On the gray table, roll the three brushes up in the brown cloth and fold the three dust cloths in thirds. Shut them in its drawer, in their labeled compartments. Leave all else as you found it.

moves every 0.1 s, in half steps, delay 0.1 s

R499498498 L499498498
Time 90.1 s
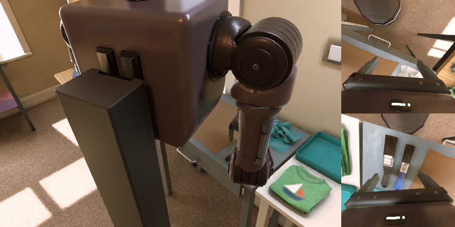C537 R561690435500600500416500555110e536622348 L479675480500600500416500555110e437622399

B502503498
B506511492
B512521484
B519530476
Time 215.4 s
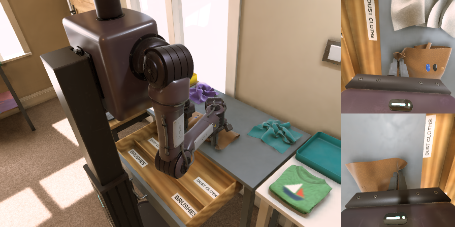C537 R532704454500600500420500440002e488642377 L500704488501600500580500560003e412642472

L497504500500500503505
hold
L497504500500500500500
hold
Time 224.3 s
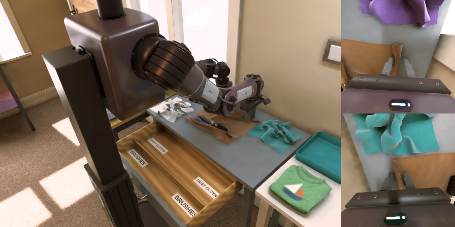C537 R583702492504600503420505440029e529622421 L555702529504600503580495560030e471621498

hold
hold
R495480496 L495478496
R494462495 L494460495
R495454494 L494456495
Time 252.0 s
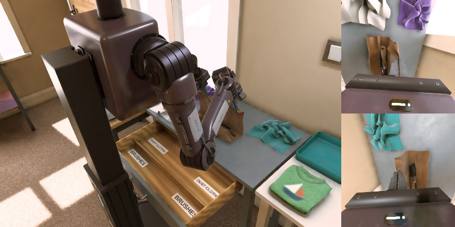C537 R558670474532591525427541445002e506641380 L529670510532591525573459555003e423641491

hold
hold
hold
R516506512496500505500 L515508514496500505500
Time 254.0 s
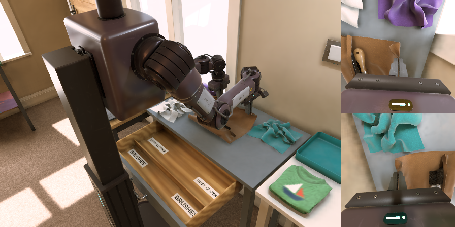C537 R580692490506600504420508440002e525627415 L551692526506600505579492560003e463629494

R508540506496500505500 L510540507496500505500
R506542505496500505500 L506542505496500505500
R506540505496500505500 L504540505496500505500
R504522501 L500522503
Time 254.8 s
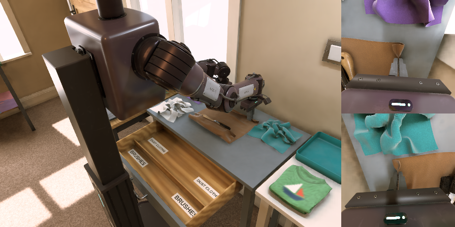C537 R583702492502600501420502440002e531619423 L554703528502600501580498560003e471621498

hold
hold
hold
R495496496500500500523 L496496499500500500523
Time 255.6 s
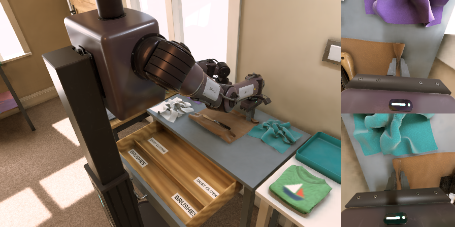C537 R583703492502600501420502440020e531619423 L554703528501600501580498560017e471621498

hold
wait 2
L497498498
hold
hold
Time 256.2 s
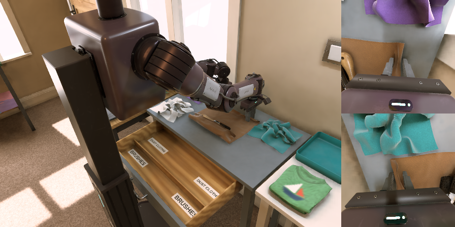C537 R583703492502600501420502440025e531619423 L554703528501600501580498560026e471621498

R495478496 L497478498
R495460496502500501500e489512494 L495458496
R495452496e491510496 L492452497
R489456492 L489456494
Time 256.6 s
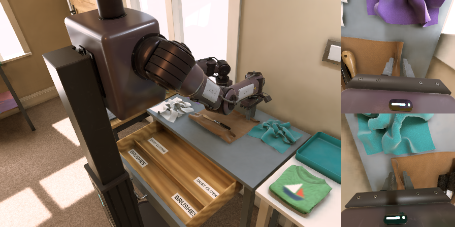C537 R583697492501600501420502440025e529622421 L554697528502600501580498560026e469623497

R472470471 L463470482
R450484450500498500500 L433484469
R439488435 L416490461
R437488434501500498500 L416488458
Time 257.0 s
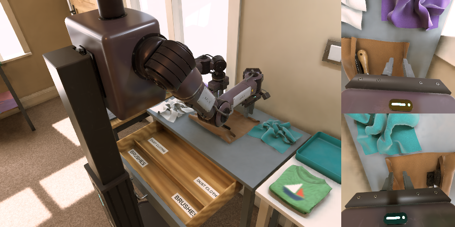C537 R576691485502600502421502439025e518633411 L544692524502600501580498560026e456634489

R437492437 L418490460500500500500
R441492439 L419492461501500498500
R441492439 L420494464
R444492442500500500500 L424492465
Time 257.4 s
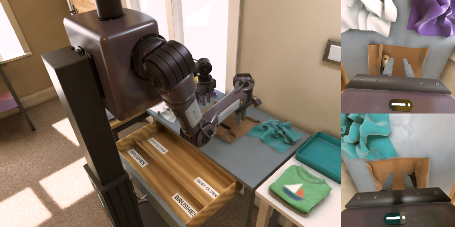C537 R562689471503600503420504440025e502640401 L526689515503600502580496560026e440641479

R465494463 L453494476
hold
R500502500
hold
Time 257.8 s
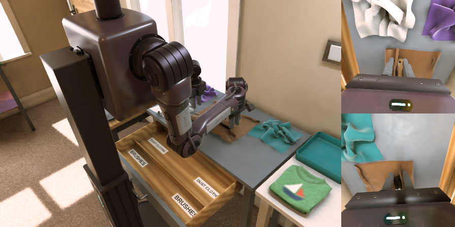C537 R556688464503600503420504440025e497641397 L518688511503600502580496560026e435642475

hold
hold
L495498496
hold
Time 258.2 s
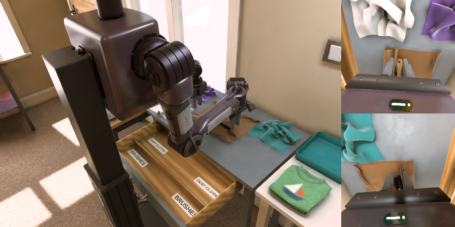C537 R556688465503600502420504439025e497641397 L518688511503600502580497560026e435642475

R497500500 L500500497
hold
L498498499
hold
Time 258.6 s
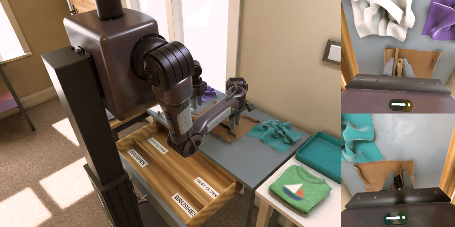C537 R556689465502600502421503439025e497641397 L518689511503600502580497560026e435642475

R498500499 L498500499
R498506499 L498506499
R498510499499500502500 L498510499499500502500
R498510496 L497510498
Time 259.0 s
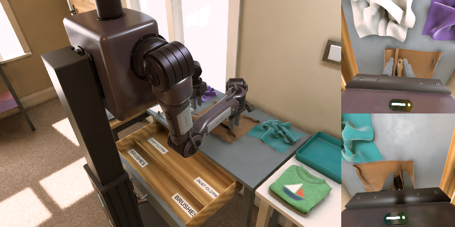C537 R556690465502600502420503439025e498641397 L518690511502600502580497560026e435642476

R497510498 L498508496
R497510498497500500500 L497510498499500502500
R497510498 L497510498
R497508498 L498510499
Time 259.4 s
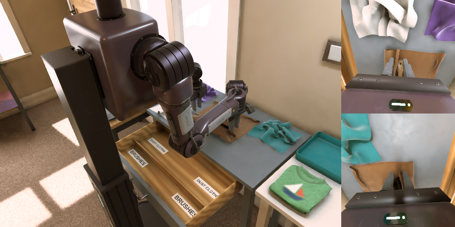C537 R556692464502600501420502439025e499641396 L518692511501600501580499560026e435642476

R497510498499500502500 L498510499
R497510498 L498510496499500502500
R497510500 L497510498
R496510499 L498508499
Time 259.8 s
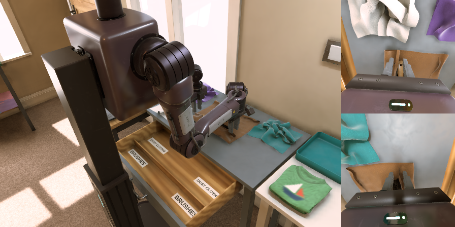C537 R555695464501600500420501439025e499641396 L518695510500600500580500560026e435642476

R498510499 L498508499
R500510497 L498510499
R500508497 L498512499
R498508499 L498510499
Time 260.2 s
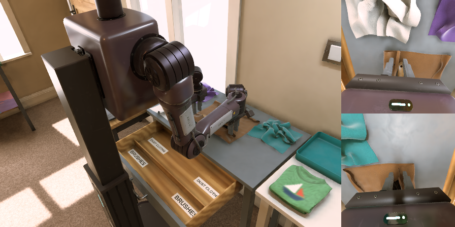C537 R555697464501600500420501439025e500641395 L518697510500600500580500560026e435642477

R498510499 L498508499
R498510499 L498510499
R498510499 L498510499
R498510499 L498510499
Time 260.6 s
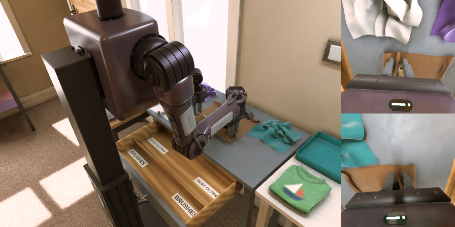C537 R555700464501600500420501439025e501642394 L518700510500600500580500560026e434642478

R498510499 L498510499
R498510499 L498510499
R498508499 L498508499
hold
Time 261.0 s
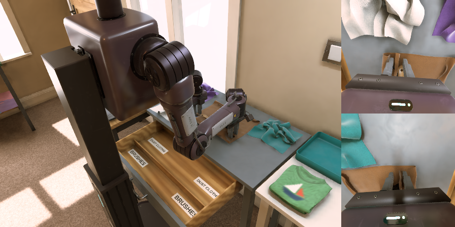C537 R555702464501600500420501439025e502641394 L518702510500600500580500560026e434642479

hold
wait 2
R500500500 L500500500
R502500501 L502500501
hold
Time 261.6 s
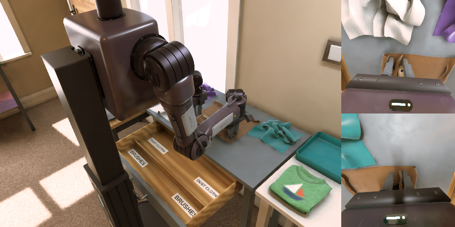C537 R555703464501600500420501439025e502641394 L518702510500600500580500560026e434642479

hold
hold
hold
hold
hold
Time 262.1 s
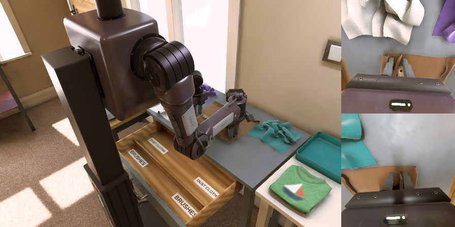C537 R556703464501600500420501439025e502641394 L518702511500600500580500560026e434642479

R498498499499500502496 L498498499500500500496
hold
hold
R498500499
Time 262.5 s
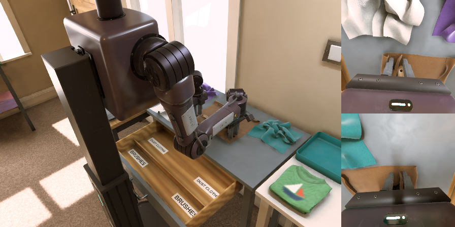C537 R556702464500600499420500439025e502641394 L518702511500600500580500560026e434642479

hold
R498500499501502498496 L498500499500500500496
hold
R498498499500500500496 L499498502500500500496
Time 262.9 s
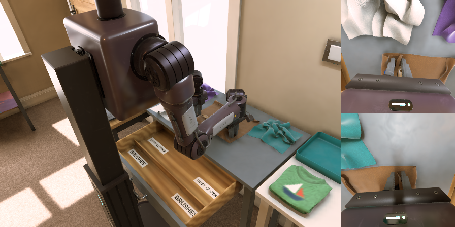C537 R556703464501600500420500440017e503641394 L518703511500600500580500560018e434642479

hold
R500498500500500500496 L498498499500500500496
hold
R498498499500500500497 L498500499500500500497
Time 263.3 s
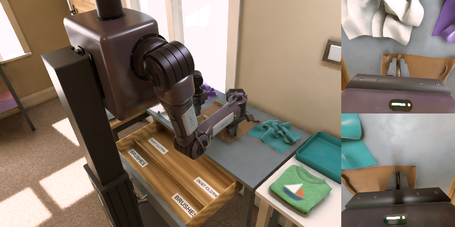C537 R556703464500600500420500440009e503641394 L518702511500600500580500560009e434642479

L498500499
R498500499500500500497 L498498499500500500497
R498500499
hold
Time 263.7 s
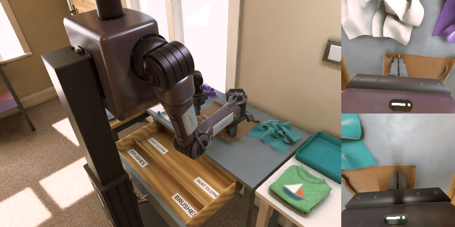C537 R556703464500600500420500440002e503641394 L518702511500600500580500560002e435642479

R498498499500500500505
hold
L498500499500500500505
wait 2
L498498499
hold
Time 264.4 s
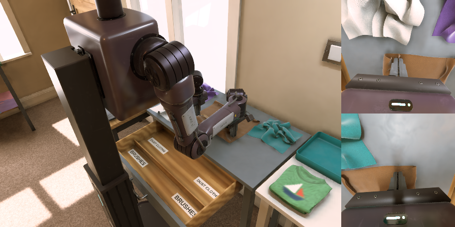C537 R556703464500600500420500440002e503641394 L518702511500600500580500560002e435642479

hold
hold
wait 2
R495490494501500498500 L494490495501500498500
R491480488502500497500 L490480493502500497500
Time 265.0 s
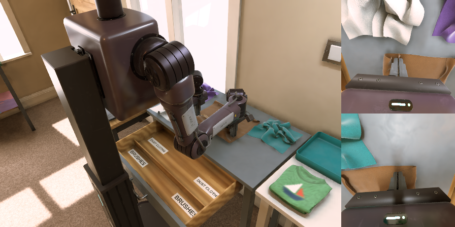C537 R556702464500600500420500440002e502641394 L518702510500600500580500560002e434642479

R488476486 L487476490
R488476486502498497500 L486478489501500498500
R491478486 L489478492502500497500
R493480487501500498500 L489480492
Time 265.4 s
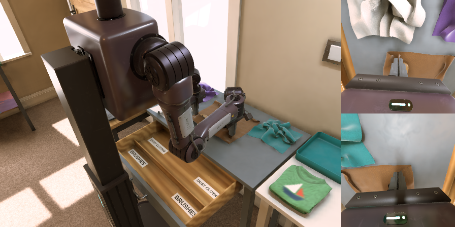C537 R554697461503600502421503439002e498642392 L516697509502600501580498560002e431642477

R492480491 L490480493501502498500
R492480491501500498500 L492482494501500498500
R493480490502500497500 L492482494501500498500
R493482490 L492480494502500497500
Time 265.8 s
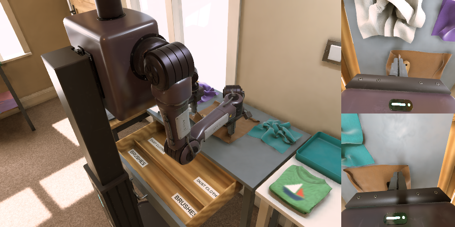C537 R552693459504600503421505440002e494642390 L514693507504600503580495560002e428643474

R492482491501500498500 L492482494e485500496
R493480492501500498500 L490482493501500498500
R493482490501500498500 L492482494
R493482492501500498500 L494482495501500498500
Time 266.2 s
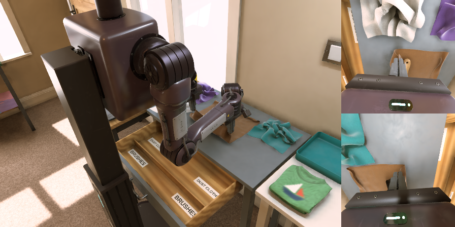C537 R551689457505600504421506440002e490642389 L512689506505600504580494560002e425643473

R500480497502500497500 L500480500502500497500
R505480504504500495500 L506480505504500495500
R508480506504500495500 L510480507504500495500
R510480507504500495500 L510480507504500495500
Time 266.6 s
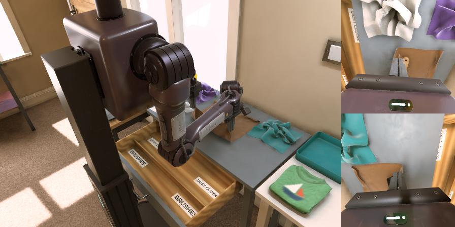C537 R551685457508600506421509440002e490642389 L513685507508600505579491560002e425643473

R510478507504500495500 L510478507505500494500
R508478506505500494500 L510478507505500494500
R508480506 L510482507
R510484507502500497500 L510484507502500497500
